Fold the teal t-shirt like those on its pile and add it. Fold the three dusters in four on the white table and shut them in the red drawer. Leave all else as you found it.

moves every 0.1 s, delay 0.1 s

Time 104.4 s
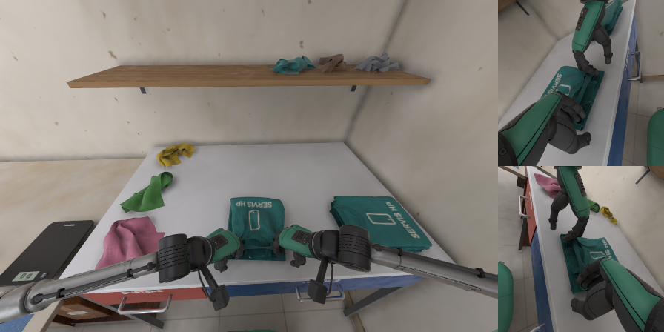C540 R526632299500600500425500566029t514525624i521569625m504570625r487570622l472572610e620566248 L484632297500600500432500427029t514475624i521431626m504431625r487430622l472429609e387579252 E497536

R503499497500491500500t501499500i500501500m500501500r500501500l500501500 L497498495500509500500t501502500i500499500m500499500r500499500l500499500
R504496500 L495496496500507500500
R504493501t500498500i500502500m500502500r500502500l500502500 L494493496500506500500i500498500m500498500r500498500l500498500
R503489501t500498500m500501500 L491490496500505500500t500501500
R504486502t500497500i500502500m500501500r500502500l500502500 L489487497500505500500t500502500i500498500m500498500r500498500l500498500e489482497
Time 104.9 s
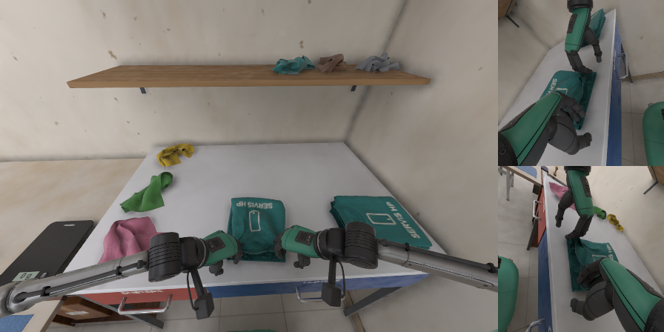C540 R527631297500600500419500558031t515524624i521570625m504571625r487571622l472573610e621562247 L483631294500600501423500437032t515477624i521430626m504430625r487429622l472428609e384575251 E497536

R505484502t500498500 L487484498500505500500
R506484504t500497500i499502500m500502500r500502500l500502500 L487484499500505500500t500502500i500498500m500498500r500498500l500498500
R508485506 L486485501t500502500i500498500r500498500l500498500
R508485509500501500500t500497500i500503500m500503500r501503500l500503500 L486485504t500502500m500498500l500498500
R510485512 L484485507t500503500i500498500m500498500r500498500l500497500
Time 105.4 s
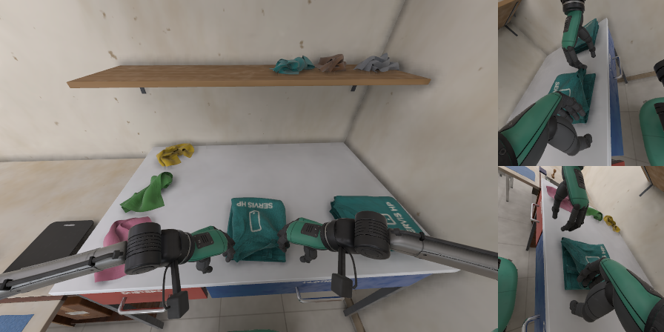C540 R530623299500600500419500558038t515520624i521573625m504573625r487574622l472575610e623557246 L476624294500600501418500443037t515479624i521427626m504427626r487426622l472425609e379567249 E497536

R511485516500502500500t500497500i500503500m500503500r500503499l500503500 L483486511
R513485521500502500500 L482485514t500503500i500497500m500497500r500497500l500497500
R513486521500502500500r500501500 L482486516
R509490515 L488490511
hold
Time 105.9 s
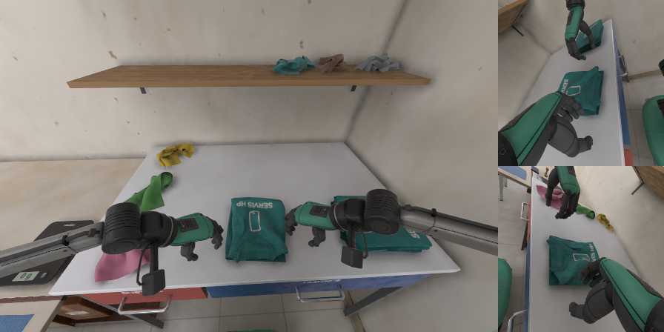C540 R536616307500600500420500560044t515517624i521577625m504577625r487577621l472579610e624553246 L468616299500600501418500443044t515482624i521424626m504423626r487423622l472421610e375559245 E497536

hold
hold
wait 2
R499501499
hold
hold
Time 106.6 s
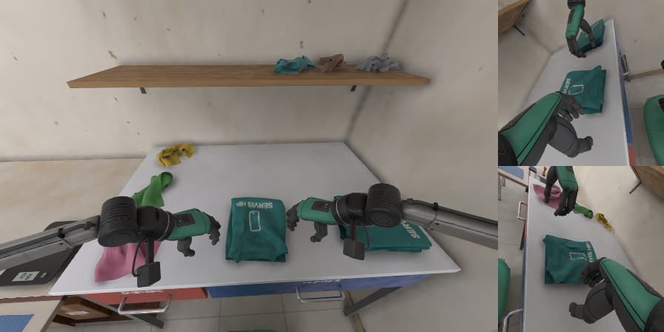C540 R537615309500600500420500561045t515517624i521577625m504577625r488577622l472579610e624552246 L467615300500600501418500443045t515483624i521423626m504423626r487423622l472421610e375558245 E497536

hold
B500500497
B500499487
B501497471
B501495455
B501494443
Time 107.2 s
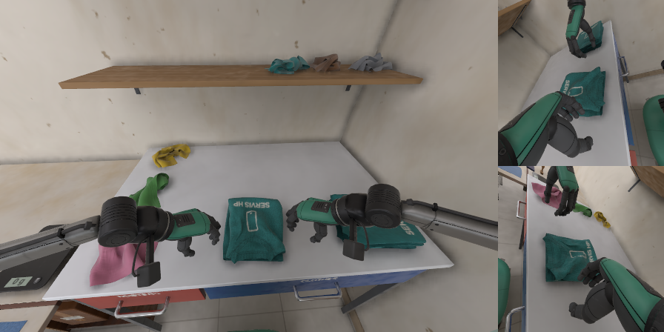C540 R537615309500600500420500561045t515517624i521577625m504577625r488577622l472579610e624553246 L467615300500600501418500443045t515483624i521423626m504423626r487423622l472421610e375558245 E497536

B501494433
B502493425
B502493421
B501493421
B501493424
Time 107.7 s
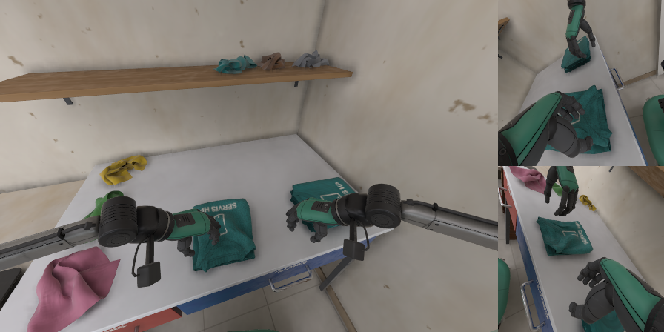C540 R537615309500600500420500561045t515517624i521577625m504577625r488577622l472579610e624552246 L467615300500600501418500443045t515483624i521423626m504423626r487423622l472421610e375558245 E497536

B501493431
B501494441
B501496453
B501497467
B501498483
